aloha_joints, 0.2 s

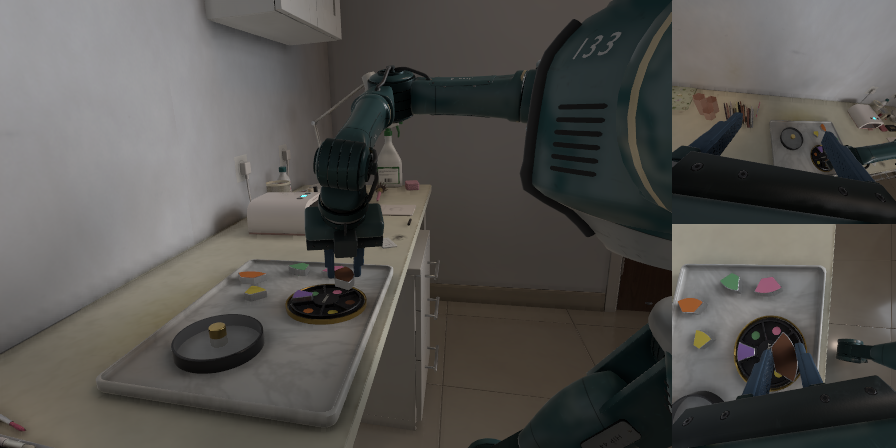R joints 96 17 -107 107 -99 101 162, 409 -108 79, 16 -46 -87, -95 -30 -1, 31. L joints 11 105 36 137 97 -59 -131, 381 234 423, 83 -29 -47, -29 -95 8, 110. Torso joints 307. Base. Camera 242 510 332, 26 -93 -27, -96 -26 -6
[0.198, 1.833, 0.630, 2.386, 1.694, -1.037, -2.289, 1.00, 1.668, 0.292, -1.871, 1.859, -1.726, 1.762, 2.830, 0.29, 0.307, 0.000, 0.000, 0.000]

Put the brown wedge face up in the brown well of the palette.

[0.198, 1.833, 0.630, 2.385, 1.695, -1.038, -2.290, 1.00, 1.635, 0.304, -1.872, 1.813, -1.697, 1.774, 2.938, 0.21, 0.307, 0.000, 0.000, 0.000]
